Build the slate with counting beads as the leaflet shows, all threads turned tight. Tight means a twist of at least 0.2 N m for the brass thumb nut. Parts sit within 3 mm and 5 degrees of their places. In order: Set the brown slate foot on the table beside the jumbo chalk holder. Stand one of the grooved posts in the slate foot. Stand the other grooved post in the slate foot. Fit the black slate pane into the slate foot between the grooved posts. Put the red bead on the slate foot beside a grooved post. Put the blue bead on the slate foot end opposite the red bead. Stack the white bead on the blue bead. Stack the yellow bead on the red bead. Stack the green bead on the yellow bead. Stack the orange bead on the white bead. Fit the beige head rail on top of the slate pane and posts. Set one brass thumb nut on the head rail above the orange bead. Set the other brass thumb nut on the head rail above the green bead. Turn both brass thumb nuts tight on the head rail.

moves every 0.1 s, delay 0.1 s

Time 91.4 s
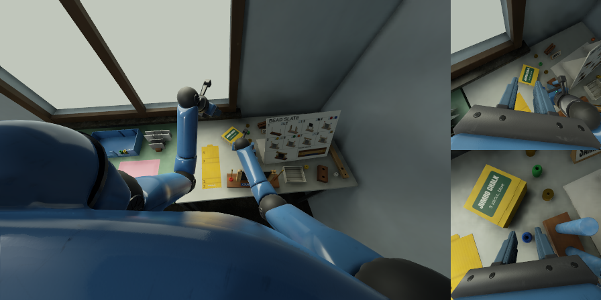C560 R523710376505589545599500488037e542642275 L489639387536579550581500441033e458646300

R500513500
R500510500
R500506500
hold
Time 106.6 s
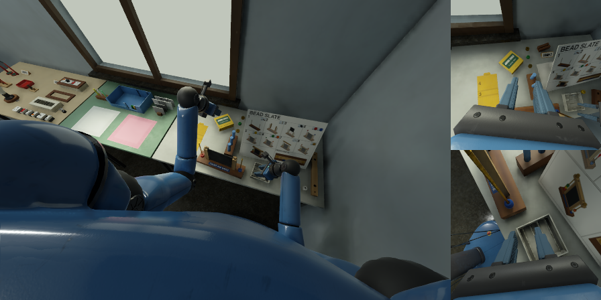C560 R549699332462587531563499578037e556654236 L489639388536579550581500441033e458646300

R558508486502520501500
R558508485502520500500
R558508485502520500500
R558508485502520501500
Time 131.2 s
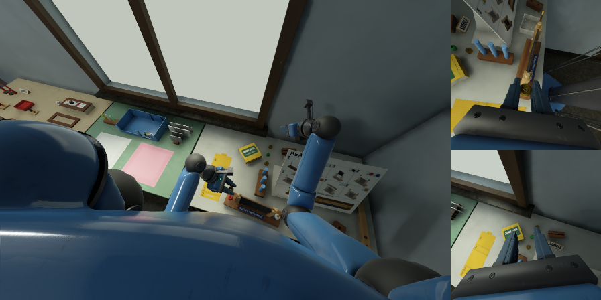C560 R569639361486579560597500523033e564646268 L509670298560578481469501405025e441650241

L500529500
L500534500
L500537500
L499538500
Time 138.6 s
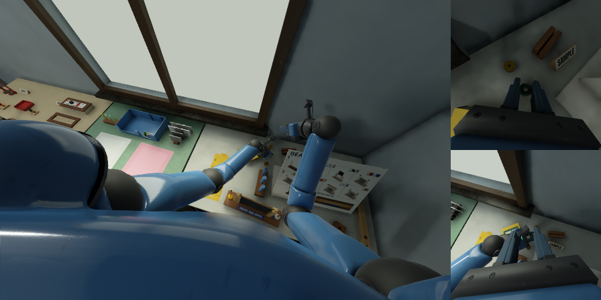C560 R569639361486579560597500523033e564646268 L572710369557578528543500410025e486640298

L500490500
hold
hold
hold
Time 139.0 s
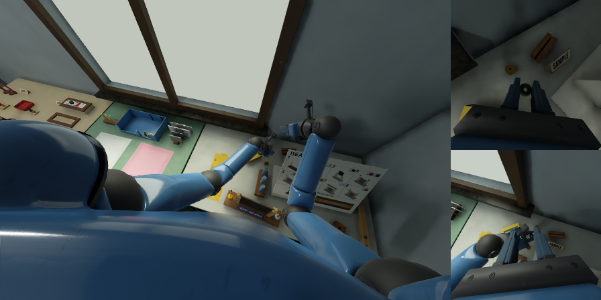C560 R569639361486579560597500523033e564646268 L572706369557578527543500410025e484641297

hold
L495497498500501500500
L488495495499502500500
L477490489497504500500
L466484482496507500500
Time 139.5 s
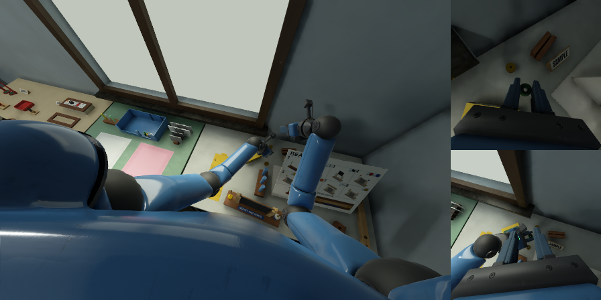C560 R569639361486579560597500523033e563646268 L569705368557578526542500409025e482642296

L459478475497509500500
L456474469497510500500
L456472464497511500500
L458471462498512500500
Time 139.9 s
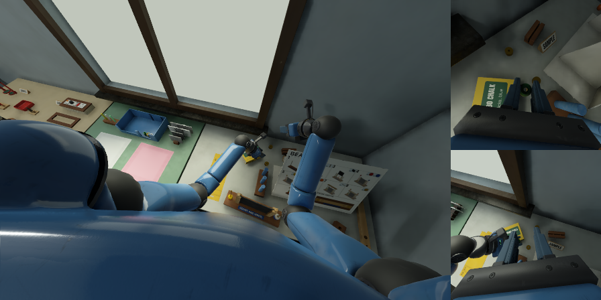C560 R569639361486579560597500523033e564646267 L553696358559579516531496405025e469650285

L461471461499512500500
L462471459499512500500
L462471458500512501500
L463472457501512501500
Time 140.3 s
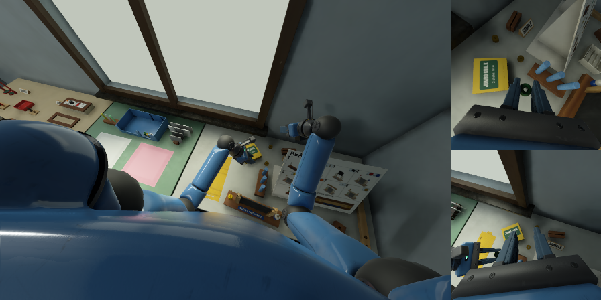C560 R569639361486579560597500523033e564646268 L534683341561579504514494401025e457653272

L463476455501513500500
L462482453501515500500
L463486451501516500500
L464489451502516499500
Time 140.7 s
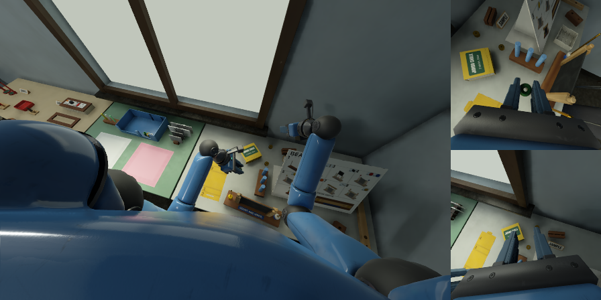C560 R569639361486579560597500523033e564646268 L518673322561579494494497400025e449654258

L470491457502515498500
L478492465501513498500
L487494477501509499500
L494497488
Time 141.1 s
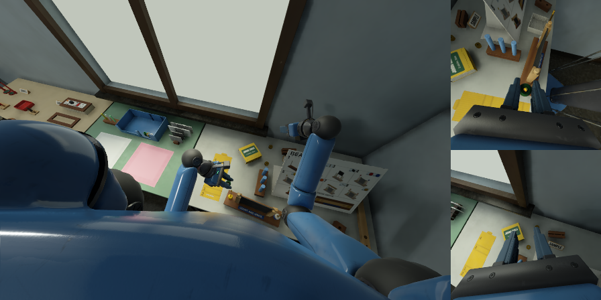C560 R569639361486579560597500523033e564646268 L505668303560578484473500404025e445651243

L498499496
L499500499500501500500
hold
hold
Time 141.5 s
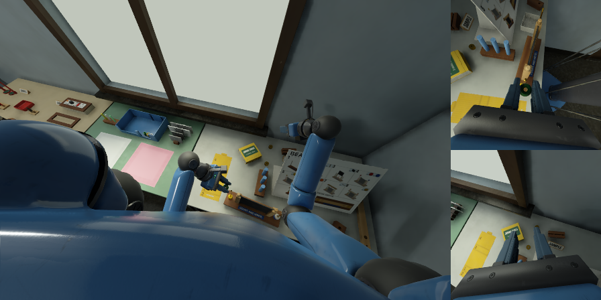C560 R569639361486579560597500523033e564646268 L503667300559578482470501405025e444650240

hold
L500500500
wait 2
L502500499
L505500498
L509501497
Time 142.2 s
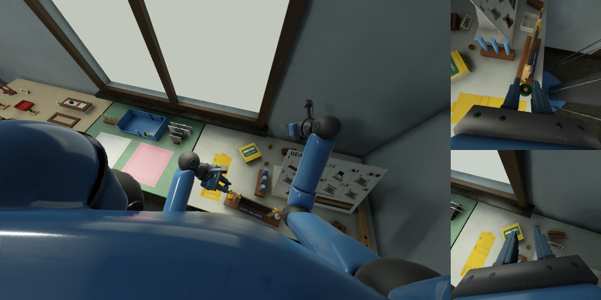C560 R569639361486579560597500523033e564646268 L503668300559578482469501405025e444650240

L512502497500500499500
L512504497
L510507497
L506513498
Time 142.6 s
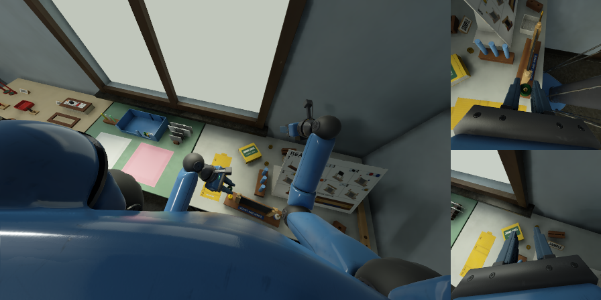C560 R569639361486579560597500523033e564646268 L508669299560578482469501405025e442650241

L502518499
L500524500
L500530500
L500534500500499500500
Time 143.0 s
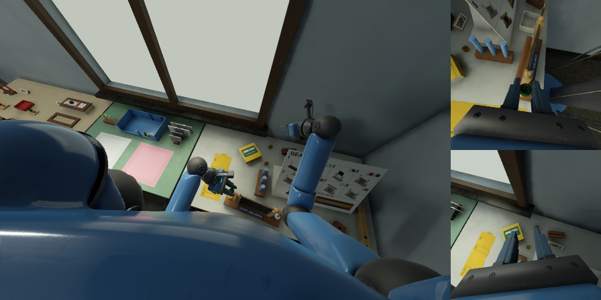C560 R569639361486579560597500523033e564646268 L509677298560578481469501405025e440650239

L500535500
L499533500
L499529500
L499523500500500500500
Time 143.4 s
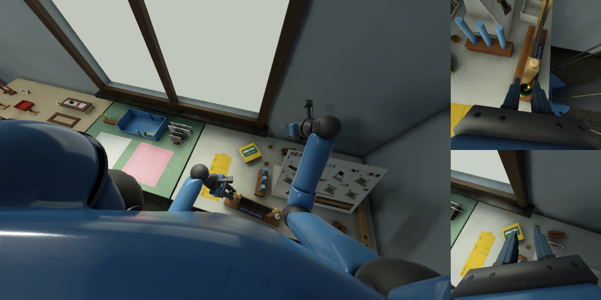C560 R569639361486579560597500523033e564646268 L509692298560578482470501405025e439649237

L500516499
L500510500
L500505500500500500510
L500501500500500500508
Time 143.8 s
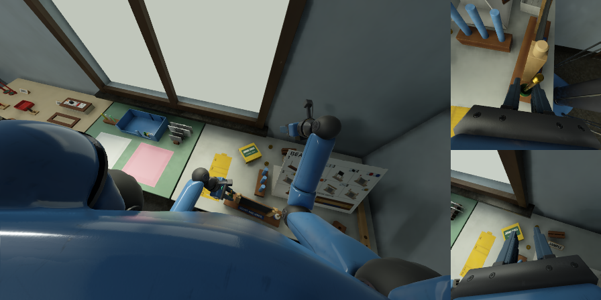C560 R569639361486579560597500523033e564646268 L509700298560578482470501405025e439649237

hold
hold
hold
hold
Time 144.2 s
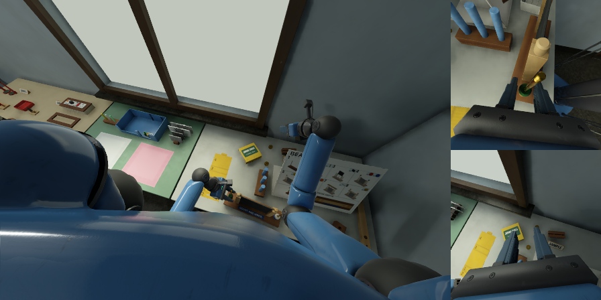C560 R569639361486579560597500523033e564646268 L509700298560578482470501405035e439649237

hold
hold
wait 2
L497496501
L494490502
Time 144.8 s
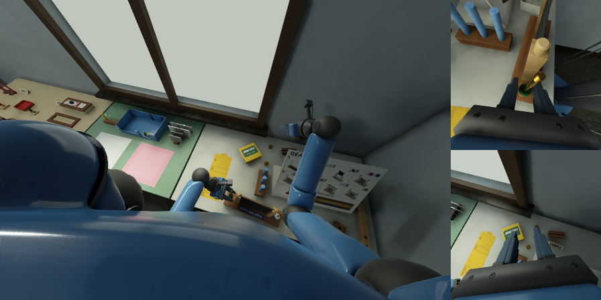C560 R569639361486579560597500523033e564646268 L509700298560578482470501405033e439649237

L490482503
L486475506500498500500
L483473513500493501500
L482475520499488502500
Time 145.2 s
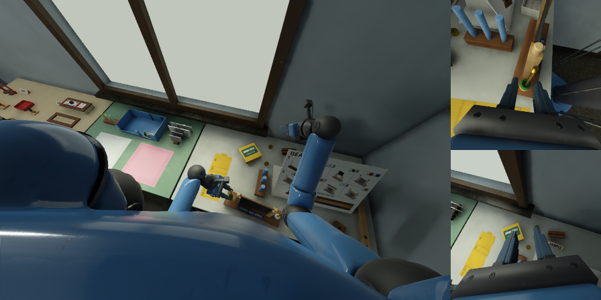C560 R569639361486579560597500523033e564646268 L505692300561578483471501404033e441649235

L482479528499481503500
L481482535499475503500
L481484539498472504500
L481486540498471504500
